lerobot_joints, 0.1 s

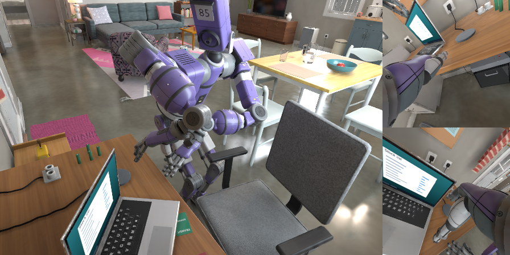R joints 12 129 -4 105 -76 100 -21, 335 -510 953, -11 -11 -99, -79 -59 15, 96, tips 15 -12 123, 21 104 125, 4 106 126, -13 107 121. L joints 82 -11 -95 99 -152 58 -146, 237 -313 755, -1 -17 -98, -16 97 -17, 29, tips 55 -104 75, 27 -143 97, 4 -153 103, -18 -145 97. Torso joints 334. Camera 865 -850 1472, -62 59 -52, 68 74 3
{"right_j1.pos": 12.1, "right_j2.pos": 128.7, "right_j3.pos": -3.7, "right_j4.pos": 104.6, "right_j5.pos": -76.4, "right_j6.pos": 99.6, "right_j7.pos": -21.4, "right_grip.pos": 100, "right_thumb_x.pos": 14.8, "right_thumb_y.pos": -11.8, "right_thumb_z.pos": 123.1, "right_index_x.pos": 21.2, "right_index_y.pos": 104.3, "right_index_z.pos": 124.7, "right_middle_x.pos": 3.8, "right_middle_y.pos": 106.3, "right_middle_z.pos": 125.6, "right_ring_x.pos": -12.7, "right_ring_y.pos": 106.9, "right_ring_z.pos": 121.5, "left_j1.pos": 82.4, "left_j2.pos": -11.2, "left_j3.pos": -95.4, "left_j4.pos": 99.3, "left_j5.pos": -151.7, "left_j6.pos": 57.6, "left_j7.pos": -145.5, "left_grip.pos": 31, "left_thumb_x.pos": 55.3, "left_thumb_y.pos": -103.6, "left_thumb_z.pos": 74.6, "left_index_x.pos": 26.7, "left_index_y.pos": -143.2, "left_index_z.pos": 97.0, "left_middle_x.pos": 4.1, "left_middle_y.pos": -152.9, "left_middle_z.pos": 103.0, "left_ring_x.pos": -17.9, "left_ring_y.pos": -144.7, "left_ring_z.pos": 97.4, "t1.pos": 334.1}

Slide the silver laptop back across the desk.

{"right_j1.pos": 3.6, "right_j2.pos": 127.7, "right_j3.pos": 1.5, "right_j4.pos": 104.4, "right_j5.pos": -73.7, "right_j6.pos": 95.1, "right_j7.pos": -13.9, "right_grip.pos": 100, "right_thumb_x.pos": 14.9, "right_thumb_y.pos": -12.0, "right_thumb_z.pos": 123.0, "right_index_x.pos": 21.2, "right_index_y.pos": 106.2, "right_index_z.pos": 124.5, "right_middle_x.pos": 3.9, "right_middle_y.pos": 105.8, "right_middle_z.pos": 125.6, "right_ring_x.pos": -12.5, "right_ring_y.pos": 106.2, "right_ring_z.pos": 121.7, "left_j1.pos": 82.5, "left_j2.pos": -11.3, "left_j3.pos": -95.4, "left_j4.pos": 99.4, "left_j5.pos": -151.3, "left_j6.pos": 57.9, "left_j7.pos": -145.5, "left_grip.pos": 31, "left_thumb_x.pos": 55.4, "left_thumb_y.pos": -103.6, "left_thumb_z.pos": 74.6, "left_index_x.pos": 27.0, "left_index_y.pos": -143.4, "left_index_z.pos": 97.3, "left_middle_x.pos": 4.1, "left_middle_y.pos": -154.0, "left_middle_z.pos": 101.0, "left_ring_x.pos": -17.8, "left_ring_y.pos": -144.7, "left_ring_z.pos": 97.4, "t1.pos": 334.1}
